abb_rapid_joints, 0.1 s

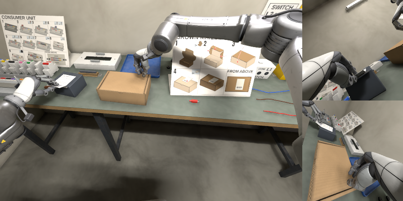R joints 91 47 -82 86 -99 46 -151, 685 -9 123, 5 3 -100, 80 59 6, 12, tips 16 37 134, 24 65 136, 7 65 135, -11 65 131. L joints 4 58 -12 99 -25 4 83, 666 413 89, 74 -26 -62, -58 20 -79, 0, tips 18 -44 134, 25 -57 135, 7 -59 135, -12 -56 131. Torso joints 649. Base. Camera 135 -5 508, 68 -6 -73, -9 -100 0
T_ROB_R: MoveAbsJ [90.9,46.7,-82.4,86.4,-99.3,46.4,-151.0], vmax, fine, tool0;
T_ROB_R: g_MoveTo 11.7;
T_ROB_R: Set_thumb [16.3,36.8,134.3];
T_ROB_R: Set_index [24.5,64.6,135.5];
T_ROB_R: Set_middle [6.5,64.6,135.3];
T_ROB_R: Set_ring [-11.0,65.4,131.2];
T_ROB_L: MoveAbsJ [4.4,58.1,-12.4,99.4,-25.2,3.6,82.7], vmax, fine, tool0;
T_ROB_L: g_MoveTo 0.0;
T_ROB_L: Set_thumb [17.5,-44.0,133.5];
T_ROB_L: Set_index [25.3,-57.4,135.3];
T_ROB_L: Set_middle [6.6,-58.5,134.9];
T_ROB_L: Set_ring [-11.6,-56.0,131.5];
Set_torso [648.8];
Set_base [0.0,0.0,0.0];

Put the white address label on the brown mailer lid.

T_ROB_R: MoveAbsJ [90.9,46.8,-82.4,86.5,-99.4,46.4,-150.9], vmax, fine, tool0;
T_ROB_R: g_MoveTo 11.4;
T_ROB_R: Set_thumb [15.9,36.8,135.0];
T_ROB_R: Set_index [24.5,64.8,135.6];
T_ROB_R: Set_middle [6.5,64.7,135.8];
T_ROB_R: Set_ring [-11.0,65.3,131.1];
T_ROB_L: MoveAbsJ [5.1,62.0,-13.1,101.5,-23.6,1.6,84.9], vmax, fine, tool0;
T_ROB_L: Set_thumb [17.9,-52.6,130.9];
T_ROB_L: Set_index [23.9,-50.9,132.8];
T_ROB_L: Set_middle [6.5,-56.6,134.1];
T_ROB_L: Set_ring [-11.4,-52.8,130.3];
Set_base [0.0,0.1,0.0];
